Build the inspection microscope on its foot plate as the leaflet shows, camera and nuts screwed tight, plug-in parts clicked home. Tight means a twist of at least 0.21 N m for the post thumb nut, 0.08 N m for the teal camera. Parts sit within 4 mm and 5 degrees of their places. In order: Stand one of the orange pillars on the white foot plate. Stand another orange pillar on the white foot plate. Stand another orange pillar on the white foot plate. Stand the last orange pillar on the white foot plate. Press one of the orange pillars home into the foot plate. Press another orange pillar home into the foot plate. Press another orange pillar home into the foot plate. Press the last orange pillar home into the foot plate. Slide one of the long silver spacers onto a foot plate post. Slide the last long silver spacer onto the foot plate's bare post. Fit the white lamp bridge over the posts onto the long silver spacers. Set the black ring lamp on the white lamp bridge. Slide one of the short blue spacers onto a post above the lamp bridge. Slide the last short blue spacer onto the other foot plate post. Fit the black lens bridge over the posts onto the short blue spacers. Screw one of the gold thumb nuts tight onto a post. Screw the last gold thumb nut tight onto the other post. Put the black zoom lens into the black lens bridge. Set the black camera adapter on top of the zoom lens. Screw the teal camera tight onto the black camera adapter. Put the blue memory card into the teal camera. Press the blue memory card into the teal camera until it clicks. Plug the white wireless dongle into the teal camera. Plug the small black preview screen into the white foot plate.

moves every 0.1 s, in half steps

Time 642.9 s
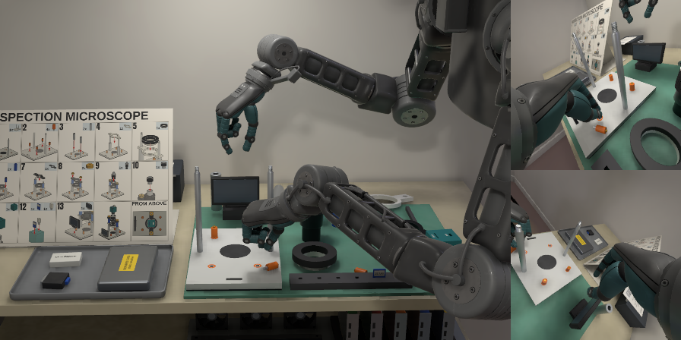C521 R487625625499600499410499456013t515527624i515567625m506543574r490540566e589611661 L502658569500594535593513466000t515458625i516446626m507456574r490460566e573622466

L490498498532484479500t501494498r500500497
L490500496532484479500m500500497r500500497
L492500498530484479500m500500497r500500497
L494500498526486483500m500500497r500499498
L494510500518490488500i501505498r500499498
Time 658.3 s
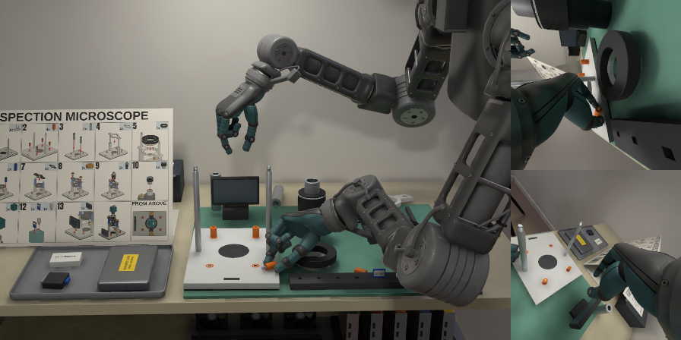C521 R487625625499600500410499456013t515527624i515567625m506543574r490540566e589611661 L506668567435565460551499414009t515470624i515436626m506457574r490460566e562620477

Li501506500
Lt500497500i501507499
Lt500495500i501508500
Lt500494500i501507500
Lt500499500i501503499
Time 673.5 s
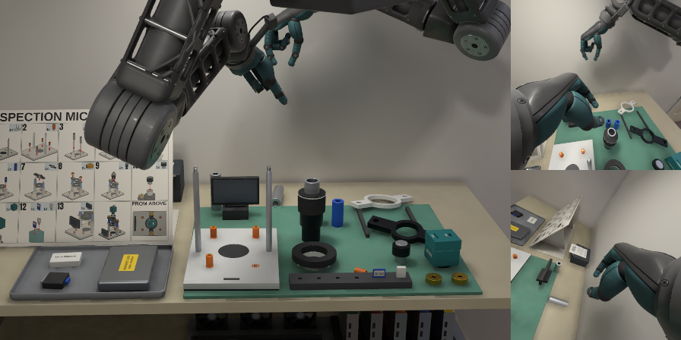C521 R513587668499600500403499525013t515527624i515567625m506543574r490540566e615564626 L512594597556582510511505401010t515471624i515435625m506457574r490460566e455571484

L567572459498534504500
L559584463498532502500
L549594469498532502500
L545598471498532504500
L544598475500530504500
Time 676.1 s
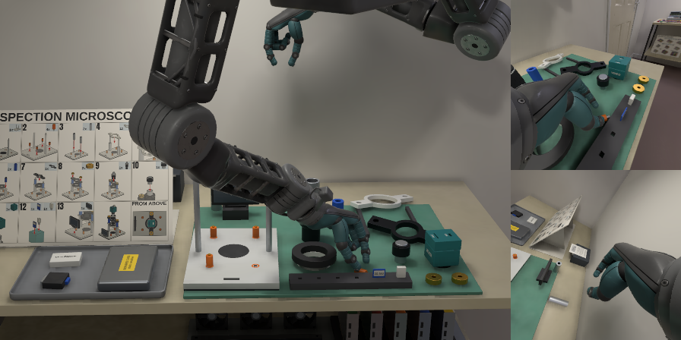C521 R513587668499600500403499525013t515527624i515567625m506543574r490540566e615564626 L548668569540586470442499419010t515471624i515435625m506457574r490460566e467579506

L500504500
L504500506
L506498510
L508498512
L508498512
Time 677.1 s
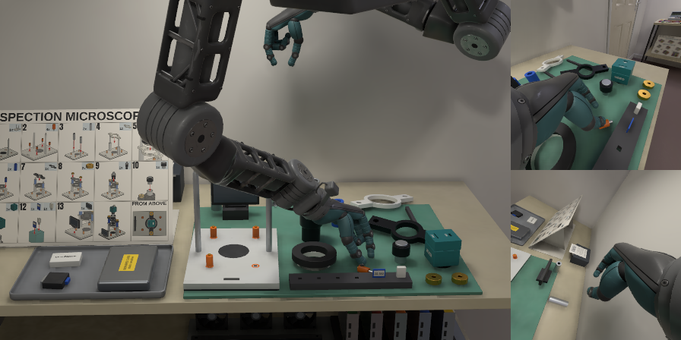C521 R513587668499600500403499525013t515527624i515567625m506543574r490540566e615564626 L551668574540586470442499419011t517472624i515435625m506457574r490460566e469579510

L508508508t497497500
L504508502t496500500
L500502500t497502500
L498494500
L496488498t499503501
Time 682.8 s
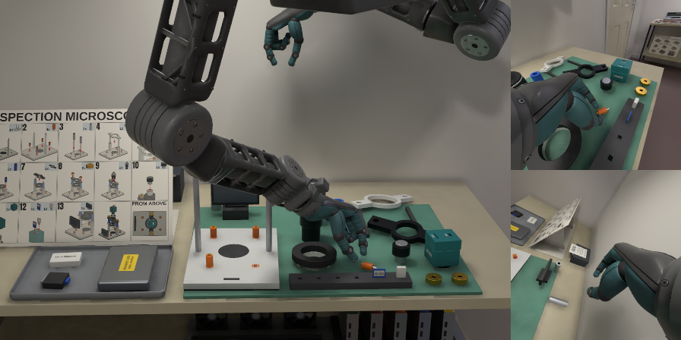C521 R513587668499600500403499525013t515527624i515567625m506543574r490540566e615564626 L546665572540587469440499420009t514470624i515435625m506457574r490460566e465578508

hold
hold
hold
L506506502500496500500
L510512506500490500500
L516518506500488500500
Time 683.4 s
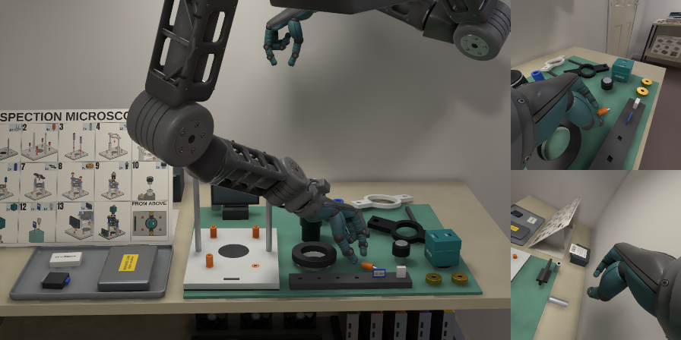C521 R513587668499600500403499525013t515527624i515567625m506543574r490540566e615564626 L547666572540586470441499419010t515471624i515435625m506457574r490460566e466579507

L516522504500490500500
L514524500
L512520498
L506512498
hold
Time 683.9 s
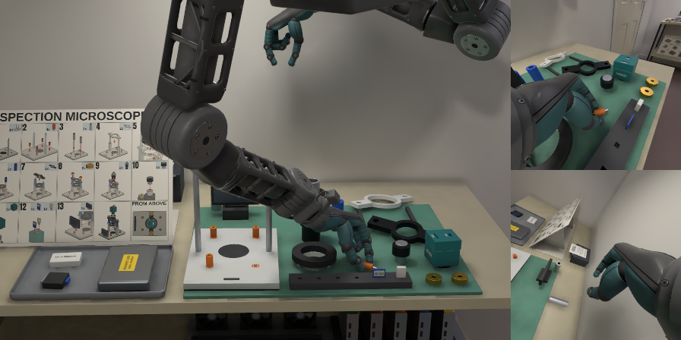C521 R513587668499600500403499525013t515527624i515567625m506543574r490540566e615564626 L550671573542586472446499416011t515472624i515435625m506457574r490460566e471580508

hold
hold
Lt500495500i500504500
hold
hold
Lt500494500i501504500
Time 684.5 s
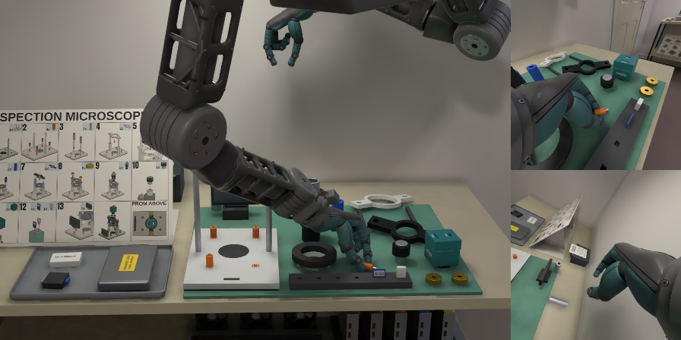C521 R513587668499600500403499525013t515527624i515567625m506543574r490540566e615564626 L550671573542587472446499416007t515469625i515439625m506457574r490460566e471580508

Li500504500
Lt499493499i500504500
Lt499491499i500504500
Li500499500
Lt499494498i500503499
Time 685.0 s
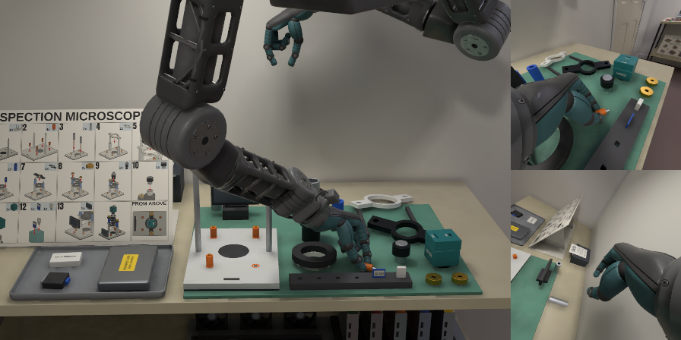C521 R513587668499600500403499525013t515527624i515567625m506543574r490540566e615564626 L550671573541587472446499416003t516467626i516441626m506457574r490460566e471580508

Lt500489496i501508497m500500498r500500499
Lt500485495i502513496m500500497r500500497
Lt500485495i502513495m500500497
Lm500500497r500500497
Lt500485495m500500497r500500497
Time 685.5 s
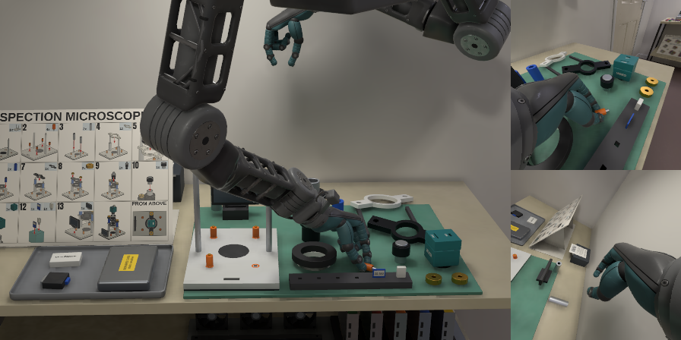C521 R513587668499600500403499525013t515527624i515567625m506543574r490540566e615564626 L550671573542587472446499416001t516466625i516444625m506456570r490460562e471580508

Lm500500497
Lm500500497r500500497
hold
Lm500500497r500499497
hold
L502498498
L500480498502500502500m500500497r500499498
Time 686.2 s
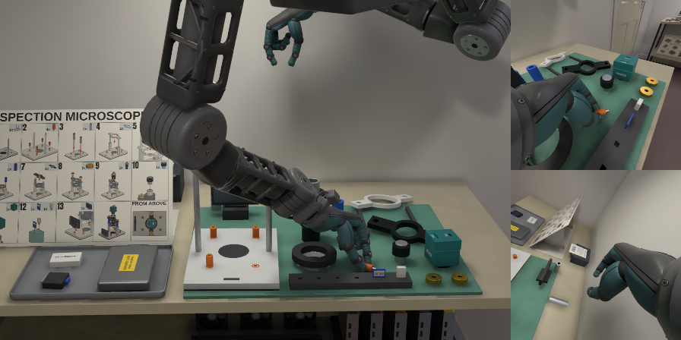C521 R513587668499600500403499525013t515527624i515567625m506543574r490540566e615564626 L550671573542587472446499416001t515466625i516443625m506456566r490459557e471580508

L496460500504500504500t501487496i502510496
L482458504510500514500t501492498i501506498m500499498r500499499
L470470511516502522500t501493498i501505498m500499500r500499501
L462476513521502528500m500500501r500500502
L458478515525502532500m500500502
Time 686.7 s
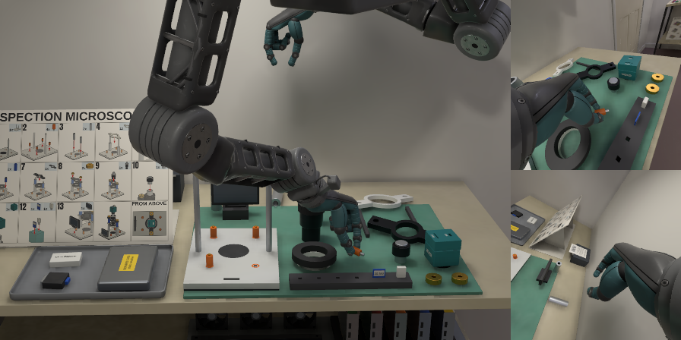C521 R513587669499600500403499525013t515527624i515567625m506543574r490540566e615564626 L544662575527595483445501417002t515466625i516442625m506455564r490458557e468579500

L458478515525502534500
L458480515525502534500i501507498
L458480515523504532500r500500501
L458482511523504532500
L458484509525502534500
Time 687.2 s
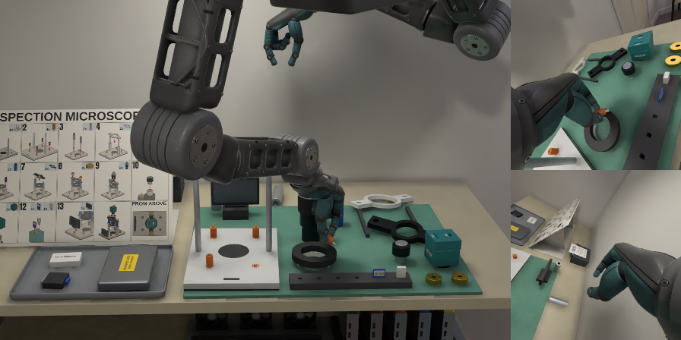C521 R513587668499600500403499525013t515527624i515567625m506543574r490540566e615564626 L533658579502600501442502419002t515466625i516442625m506455565r490458558e470578490

L460486505525502534500t502493498
L460490501525502534500
L458492499525504532500
L460496489525504532500t501493498
L458500483525502534500
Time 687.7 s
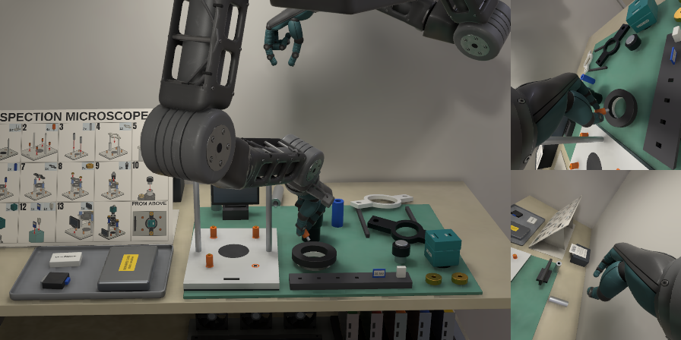C521 R513587668499600500403499525013t515527624i515567625m506543574r490540566e615564626 L521655579472593525438503421002t516466625i516442625m506455565r490458559e475576479

L460506479523502534500
L458508477523502534500t500492498i501509498r500500499
L458508475525502532500t501493498i501508498m500500499
L459510471523502532500e555478453
L463512471521504530500t501491498i501509497e539482467
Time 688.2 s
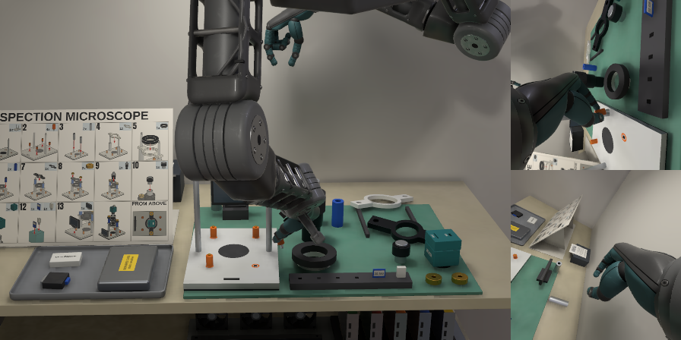C521 R513587668499600500403499525013t515527624i515567625m506543574r490540566e615564626 L510657573450575543436501423002t516466625i516442626m506455564r490458558e487571466

L462510477521504530500t500493499i501506498e512490482
L464510477521502530500t500493498m500500501e482496492
L462510475521502530500e462500505
L468512481520502524500t501493498r500500501e460504513
L478520488514502516500
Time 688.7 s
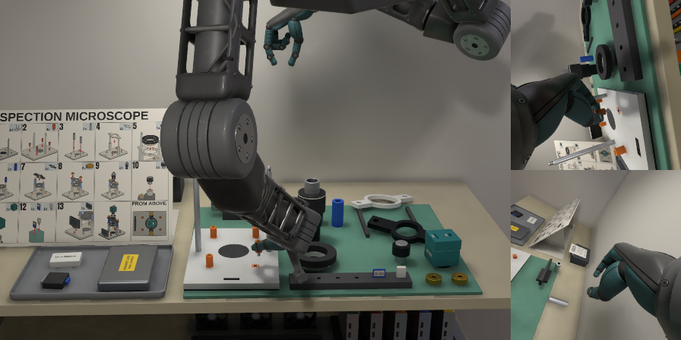C521 R513587668499600500403499525013t515527624i515567625m506543574r490540566e615564626 L500659568437554555434499425002t516466625i516442626m506455565r490458558e483570465

L490524494506502508500
L496516498
hold
L500502500
hold
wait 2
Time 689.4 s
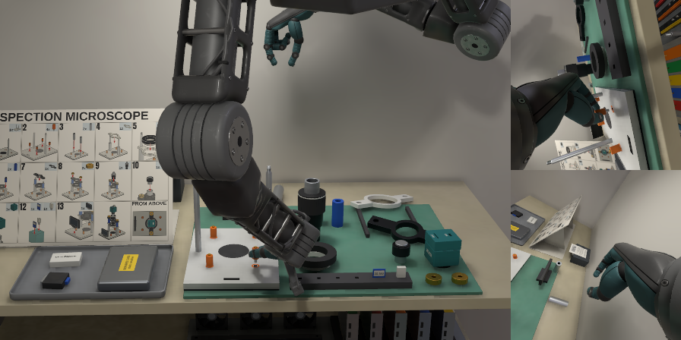C521 R513587668499600500403499525013t515527624i515567625m506543574r490540566e615564626 L500662567436552556433499425002t516466625i516442626m506455565r490458559e481571467

L500502500502500500500
L502504502
L502508502504500500500
L502510502
L500510500
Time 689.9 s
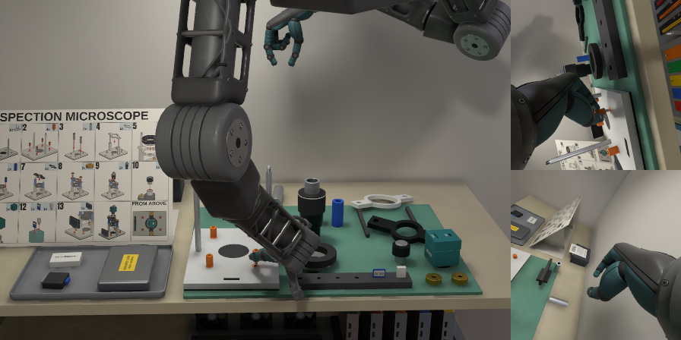C521 R513587668499600500403499525013t515527624i515567625m506543574r490540566e615564626 L500664567436551557434500425002t516466625i516442626m506455565r490458559e481572469

L500510500
L500510500
L500510500
L500508500
hold
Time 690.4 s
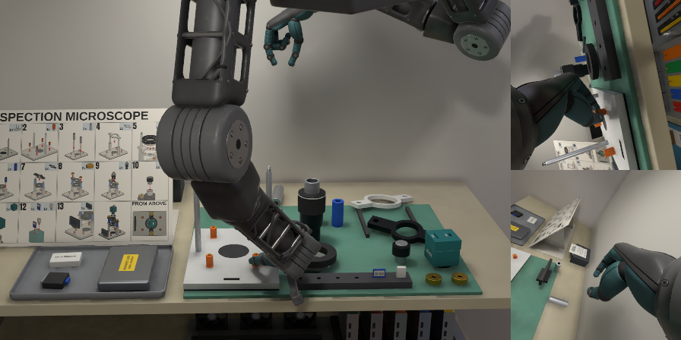C521 R513587668499600500403499525013t515527624i515567625m506543574r490540566e615564626 L500666567436551558434500425002t516466625i516442625m506455565r490458559e481573471

hold
hold
Lt500496499i500504499
Lt500499500i500501500
Lt500502500i500498500
Lt500504500i500496500
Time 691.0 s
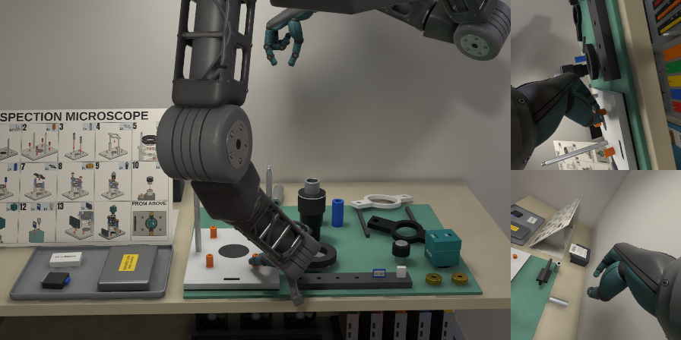C521 R513587668499600500403499525013t515527624i515567625m506543574r490540566e615564626 L500666567436551557434500425004t515467625i516441626m506455565r490458559e481573471

Lt500508499i499491499m500500502r500501501
Li499492500m500502504r500501504
Lt500504500i500495500m500500503r500501505
Li500499500m500500502r500501505
Lt500499500m500500502r500501504
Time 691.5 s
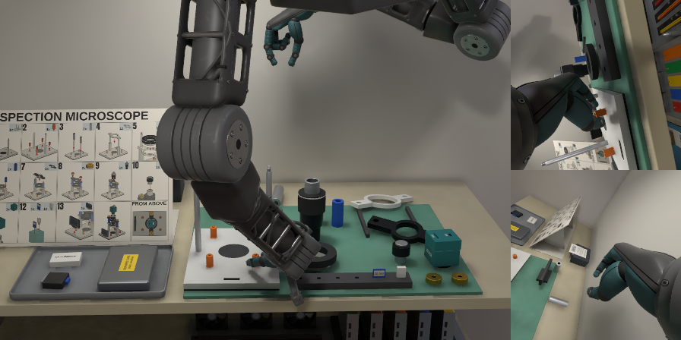C521 R513587668499600500403499525013t515527624i515567625m506543574r490540566e615564626 L500666567436551557434500425015t515474625i516433625m507456569r490459564e481573471

Lm500500502
L502500500m500500502
Lm500500502
L508494494m500500502
L522484480m500500502
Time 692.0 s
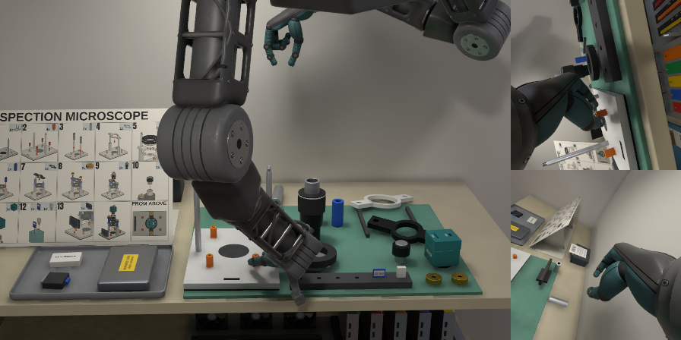C521 R513587669499600500403499525013t515527624i515567625m506543574r490540566e615564626 L500666567436551558433500425013t515473624i515433625m507456572r490460566e481573470

L533476469m500500502
L537474469
L528480479m500500502
L512490490
L502498496
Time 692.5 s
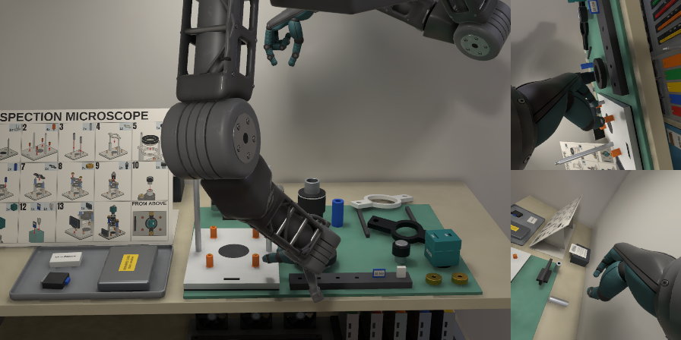C521 R513587668499600500403499525013t515527624i515567625m506543574r490540566e615564626 L507661561436551558433500425013t515473624i515433625m507456574r490460566e483570465

hold
hold
Lt503499500i499497501
Lt524489498i499479501m499501511r500501505
Lt545469487i503451492m497474544r499494530
Lt547451471i508439480m496423546r495456553
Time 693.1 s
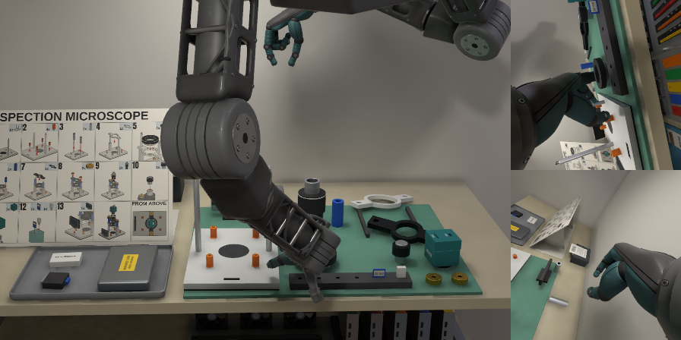C521 R513587668499600500403499525013t515527624i515567625m506543574r490540566e615564626 L507661561436551558433501425014t529468624i515421627m506458581r490461569e483570465

Lt525441458i511447472m499393514r492404532
Lt497448459i509471480m501414485r493401500
Lt493458464i505487489
Lt496473476i501501502m500495495r501487491
Lt488482488i494521518m499522515r501507505
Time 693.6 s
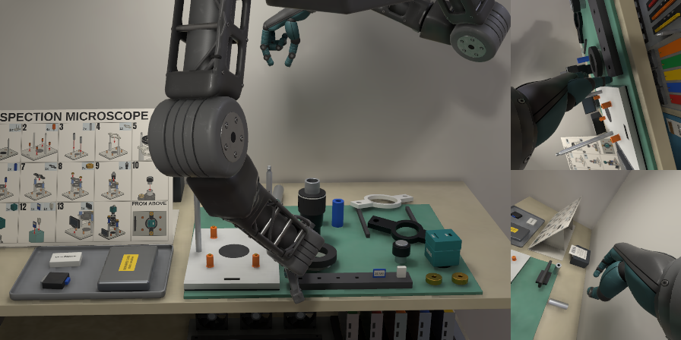C521 R511588668499600500403499525013t515527624i515567625m506543574r490540566e615564626 L499660560433547557433496426052t570421593i526359600m504349605r482358600e481570464

Lt485496494i491553528m499565520r503546520
Lt476509494i492578522m501596488r505586499
Lt466521487i497569509m502580459r507588463
Lt461524480i499538498m502543451r505555447
Lt478525491i500512498
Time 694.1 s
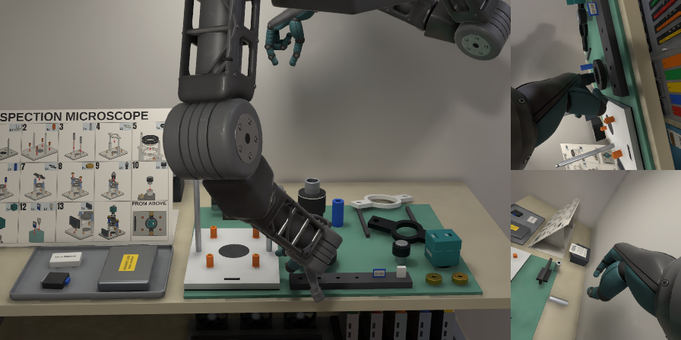C521 R514587669499600500403499525013t515527624i515567625m506543574r490540566e615564626 L508661561436550558433500426000t534441587i517445627m505454585r490459580e484570465

Lt489511494i500502499
Lt497503498i500501500r500500496
L500498502500496496500t497502497i500505498
L498498502502492492500
L496496506504484484500i501505499
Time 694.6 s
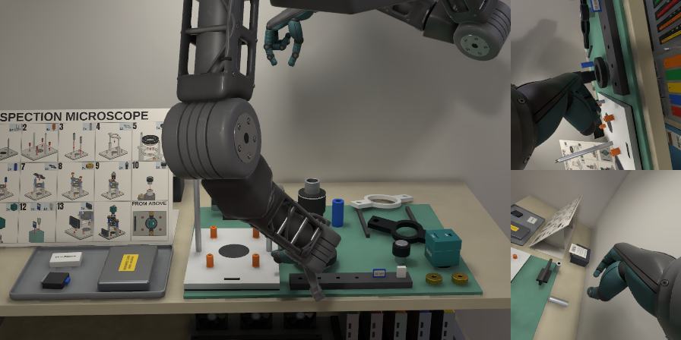C521 R513587668499600500403499525013t515527624i515567625m506543574r490540566e615564626 L507660561436552556435502424000t521455580i517450625m506457575r490460566e484570465

L496496506504478478500i501504499
L494496508504474476500
L492496506505474474500i499500500
L492494508505474474500i499498501
L492494508505472474500
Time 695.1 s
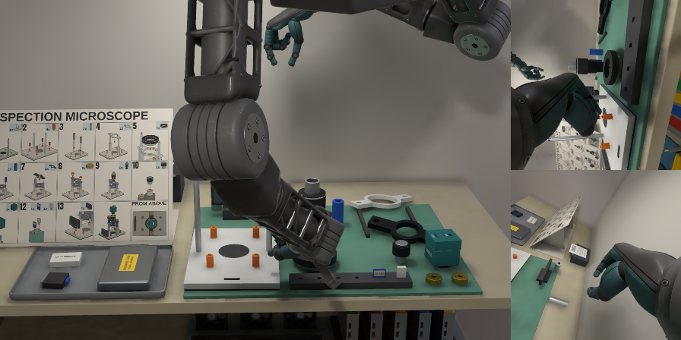C521 R513587668499600500403499525013t515527624i515567625m506543574r490540566e615564626 L506660563437564544455517412000t521455580i517452625m506457575r490460566e487570465

L492494508505472474500
L492494506505472472500
L490494506505474472500
L492494508505474474500
L492494508505474474500
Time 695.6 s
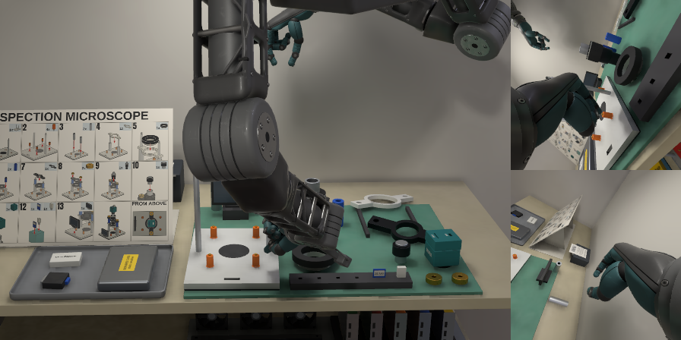C521 R513587668499600500403499525013t515527624i515567625m506543574r490540566e615564626 L504659564444576533483529406000t521456580i517452624m506457575r490460566e490570465

L492494508503472474500
L490494506503472474500
L490494508505472474500
L490494506505474474500
L488494508505474474500
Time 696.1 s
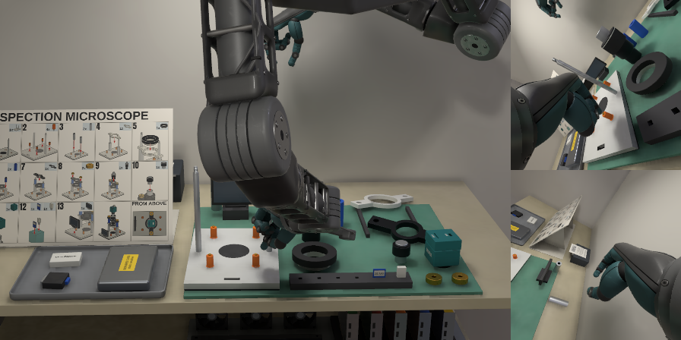C521 R513587668499600500403499525013t515527624i515567625m506543574r490540566e615564626 L502657566457587524514532407000t521456580i517452624m506457575r490460566e494570464

L490494506505474472500
L490494506505472472500
L490494506505472474500
L488494506505472474500
L488496506503474474500
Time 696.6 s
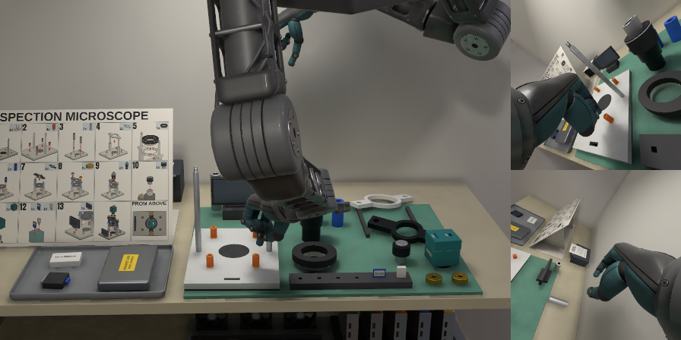C521 R513587668499600500403499525013t515527624i515567625m506543574r490540566e615564626 L500656568474595519544529415000t521456580i517452624m506457575r490460566e498570464

L488496506504476476500
L490502506504480480500
L496516502504486486500
L498526500
L500524500
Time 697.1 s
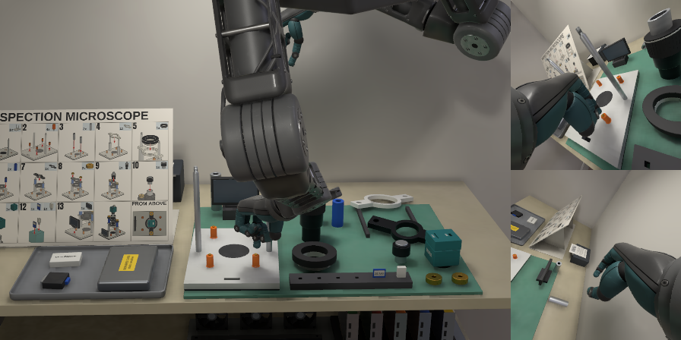C521 R513587668499600500403499525013t515527624i515567625m506543574r490540566e615564626 L499659568486597519561523424000t521456580i517452624m506457575r490460566e500570465

L498518500
L500516498498500500500
L500514498
L500514496
L500516492498500500500
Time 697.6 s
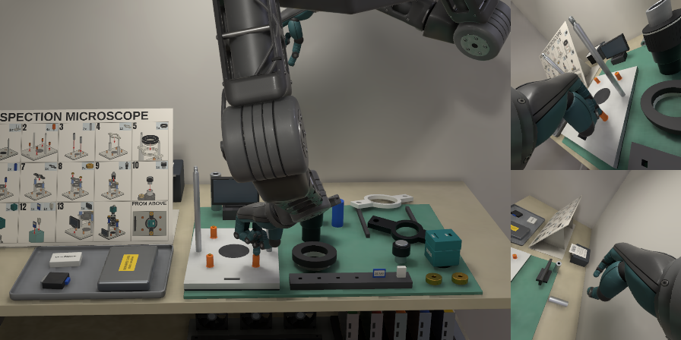C521 R513587669499600500403499525013t515527624i515567625m506543574r490540566e615564626 L499662569486597518561523424000t521456580i517453624m506457575r490460566e500571467

L502520492
L502522492
L502524490
L502524488
Li500497501
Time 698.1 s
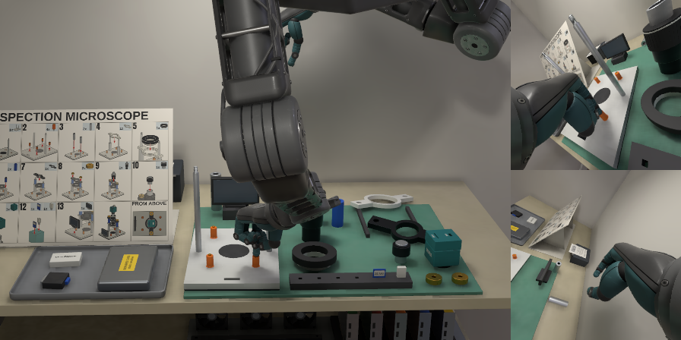C521 R513587669499600500403499525013t515527624i515567625m506543574r490540566e615564626 L498662568486597519561524424000t521456580i517453624m506457575r490460566e500571467

hold
hold
L496490494i499497501
L482462500498500500500
L448458505
L418474506i500501500
